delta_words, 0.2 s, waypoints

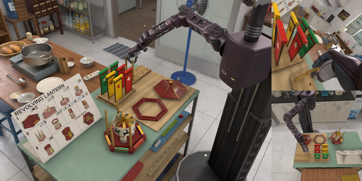R -25 868 1413, 0 100 -1, -99 0 12, 12, tips 13 26 105, 20 50 105, 6 53 105, -8 34 55, -18 33 50. Base. Camera 1049, 0 62 78, 100 0 0

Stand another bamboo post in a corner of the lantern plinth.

R down 31 tipaway 0 close 12t500504500i500493500m500496500r500500500l500499499 B500500500
